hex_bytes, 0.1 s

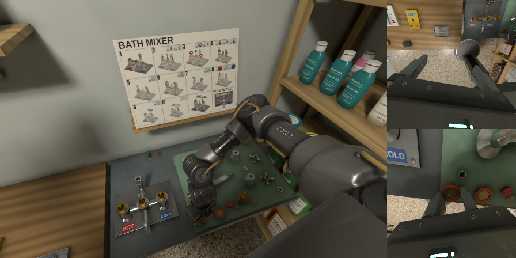R 26 733 275, 0 100 0, 77 0 63, 43. L -401 235 104, 0 100 0, 100 0 7, 110. Base. Head -27 43. Camera 766, 0 69 73, 100 0 0

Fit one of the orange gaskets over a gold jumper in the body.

88D733790800800800B24800800800800800800000800800800800800
